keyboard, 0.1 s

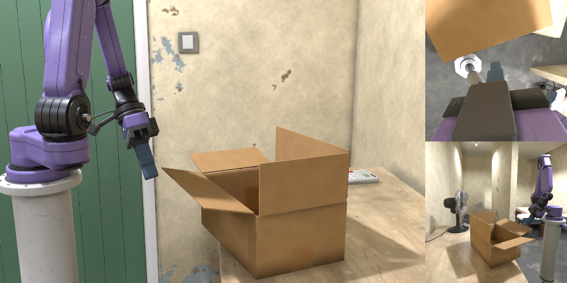R -138 276 943, 32 87 -38, 25 -46 -85, 0. Camera 450, 0 22 98, 100 1 0

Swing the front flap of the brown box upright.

> d3 f6 w1 l1
